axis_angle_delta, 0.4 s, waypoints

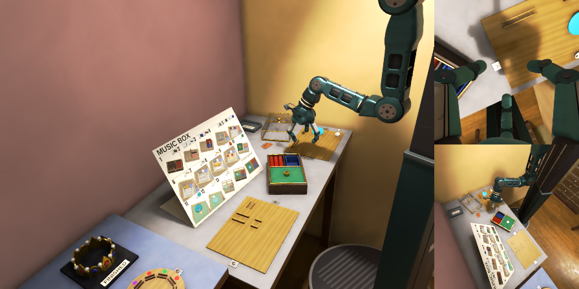R 361 61 100, 8 -21 -97, -46 -88 15, 73, tips 0 -44 153, 39 23 153, -39 23 152. Base. Camera -433 956 734, 76 -44 -48, -54 -83 -10

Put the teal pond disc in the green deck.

position: 6.5 -13.3 -0.9; rotation: -0.81 -0.42 -0.42 10.7; thumb: 0.0 0.0 0.0; index: 0.0 0.0 0.0; middle: 0.0 0.0 0.0
base: 0.0 0.0 0.0
